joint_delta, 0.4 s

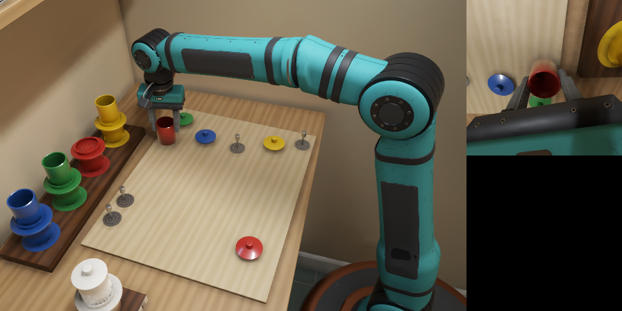R joints -4 11 91 0 78 64, 762 45 59, 0 0 -100, 87 50 0, 50. Camera 125 653 768, 41 -60 -69, -83 -56 0

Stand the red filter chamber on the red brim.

R484506432500563517494
